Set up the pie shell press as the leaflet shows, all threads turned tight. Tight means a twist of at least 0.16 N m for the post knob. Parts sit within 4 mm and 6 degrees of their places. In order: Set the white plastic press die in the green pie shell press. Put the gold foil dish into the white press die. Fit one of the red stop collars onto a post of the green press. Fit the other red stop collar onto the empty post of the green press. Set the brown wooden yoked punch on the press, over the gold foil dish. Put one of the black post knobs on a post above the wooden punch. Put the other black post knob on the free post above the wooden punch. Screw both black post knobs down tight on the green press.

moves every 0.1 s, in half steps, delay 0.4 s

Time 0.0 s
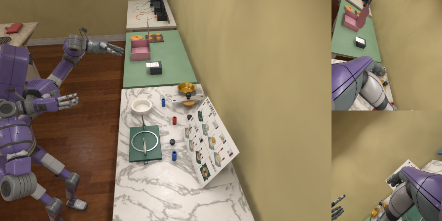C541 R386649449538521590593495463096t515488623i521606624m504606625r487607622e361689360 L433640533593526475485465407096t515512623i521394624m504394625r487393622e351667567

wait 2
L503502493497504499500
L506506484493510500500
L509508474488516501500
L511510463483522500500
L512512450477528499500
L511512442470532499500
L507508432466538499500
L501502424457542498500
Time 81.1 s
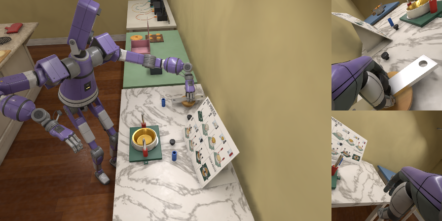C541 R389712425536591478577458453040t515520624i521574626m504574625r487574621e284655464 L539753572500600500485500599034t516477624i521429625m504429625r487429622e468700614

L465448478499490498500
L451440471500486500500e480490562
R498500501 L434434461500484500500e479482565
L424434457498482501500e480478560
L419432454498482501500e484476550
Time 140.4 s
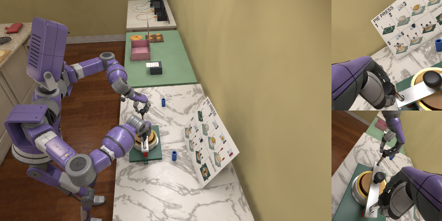C541 R468722450500600499539501592029t513526624i521570625m504570625r487566622e419674365 L462722502500600500400500494029t516475624i521430625m504431626r487436622e403673570

R502500503500598500500 L498500501500596500500i500509498
R504500502500598500500 L498500501500596500500
R504500502500600500500t502507498i500496499m500498499e549502575 L497500502500598500500t501494499i500505499m500503499
R504500502500606500500t500501500i501500500m500501500 L497502502500604500500t500499500i499500500m500501500e545516459
R503498501498570501500t500499500i500501500r500501500e534482564 L498500501498572501500t500501500i499499500m500499500r500499500
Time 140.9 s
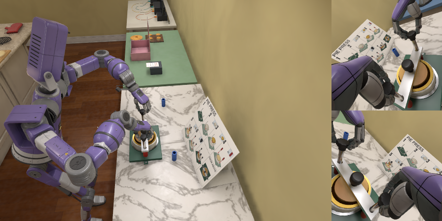C541 R468722450500600500591500541029t514525624i521569625m504569625r487565622e422674368 L462722502500600500422500563029t515474624i521431625m504431625r488437622e396674575

R500498500498490501500i500503500m500502500r500502500 L497500499500492500500t500502500i500498500m500498500r500498500e495492506
R497500499498426501500t501499500i499503500m500503500r500503500 L497502499502426499500t500502500i500498500m500497500r500497500e463482535
R493498497499404498500t501499500i500504500m500504500r500504500 L498496497501404497500t500502500i500498500m500497500r500496500
R496502498500402500500t500495500i500505500m500505500r500509500 L501498497497404499500t500505500i500495500m500495500r500491500
R499504498498404501500t501496500r500509500 L502500496498408501500i500496500r500490500e485496513
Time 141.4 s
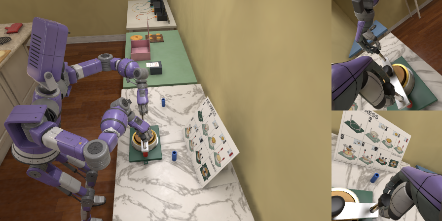C541 R469722451500600501593500463032t513522624i521569625m504569625r487565622e432673383 L462722502499600499491501600032t515476624i520429626m503430625r487436622e402677570

R501500497500406500500 L503500498498410501500i500498500m501498500e501522497
R499498496500406500500 L502500499500408500500
R501498497501408502500 L502500499500408500500
R500500500501408502500 L503498498500408500500m500501500
R502500499503406501500r500499500 L504500499500406500500
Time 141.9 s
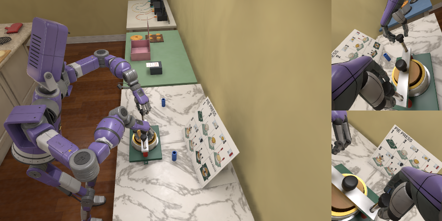C541 R468722451500600500594500534041t514519624i521575625m504575625r487574622e423673369 L462722502500600500427500568042t515480624i521424626m503424626r487427622e396673575

R501500497503408501500t500503500i500498500m500499500r500497500 L504500499502408499500t500498500i500503500m500502500r500502500e558498443
R501500497502400499500t500506500i500493500m500493500r500494500 L502502499503400501500t500495500i500506500m500505500r500506500
R501500497500396500500t500505500i500493500m500490500r500494500 L503500501501398502500i500506500m500505500e563484422
R500498500502424499500t500504500m500496500r500494500 L500500500501426502500t500496500i500506500m500506500r500506500e542478442
R498500501500464500500t500504500i500499500m500501500r500495500 L501500502503464501500t500496500i500501500m500506500r500505500
